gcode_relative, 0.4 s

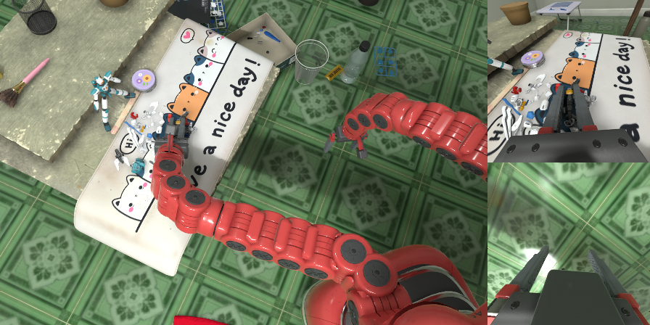R 613 -86 155, 0 0 -100, -26 -97 0, 80. L 789 386 347, 79 -32 -53, -38 -93 0, 18. Camera 298 431 1361, 30 -16 -94, -37 -93 4

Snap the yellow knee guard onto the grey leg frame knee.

T2 G91 G1 X-0.4 Y0.3 Z34.9 A0.0 B0.0 C0.0 S41.2
